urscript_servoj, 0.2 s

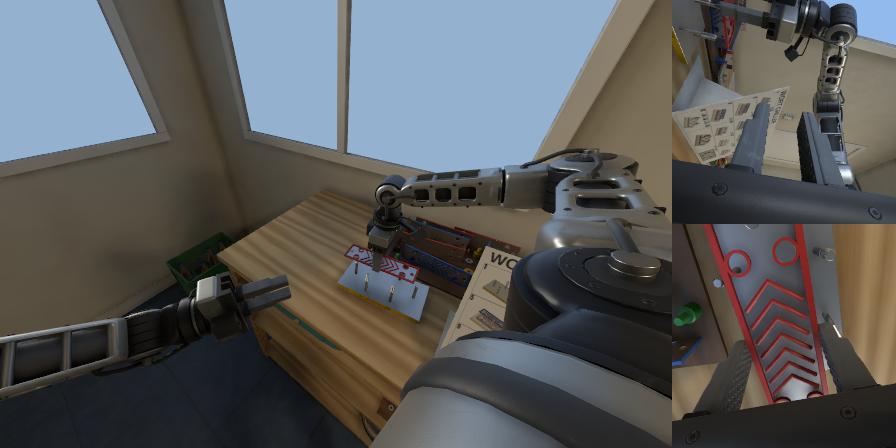R joints 74 87 -92 106 -96 73 2, 351 -443 888, 0 0 -100, -31 95 0, 57. L joints 91 7 -132 84 -129 -52 122, 361 -158 1000, -31 -95 1, 1 1 100, 25. Torso joints 441. Base. Camera 105 -58 1329, 60 -54 -59, -67 -75 0
servoj([1.2953, 1.5106, -1.6092, 1.8429, -1.6733, 1.2751, 0.0331]) # right
rq_move(122) # right
servoj([1.5871, 0.1215, -2.3026, 1.4637, -2.2445, -0.9140, 2.1358]) # left
rq_move(198) # left
set_torso([0.441])
set_base([0.000, 0.000, 0.0000])

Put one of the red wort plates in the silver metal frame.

servoj([1.2931, 1.5198, -1.6095, 1.8526, -1.6746, 1.2728, 0.0328]) # right
rq_move(145) # right
servoj([1.5869, 0.1214, -2.3022, 1.4643, -2.2443, -0.9131, 2.1350]) # left
set_base([0.000, 0.000, 0.0003])
